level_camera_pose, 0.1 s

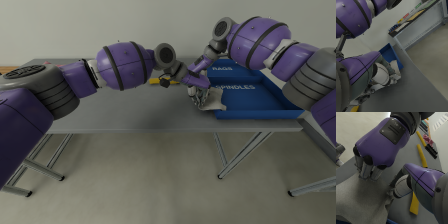R 130 314 453, 20 98 2, -98 20 1, 0, tips 16 36 125, 21 52 126, 4 48 127, -12 47 122. L 126 314 360, 23 97 2, -97 23 1, 0, tips 13 -36 125, 22 -51 126, 3 -50 126, -12 -47 122. Base. Head 0 46. Camera 1239, 0 72 70, 100 0 0
R533578363520598502402520501000t500500500i500500500m500500500r500500500 L532579340523597502403523501000t500500500i500500500m500500500r500500500 B500500500 E500500

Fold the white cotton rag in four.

R528582364519598502402519501000t500512496i499493498m500495498 L527582340522598500402522500000t502486495i499507497m501505497r500501499 E500499
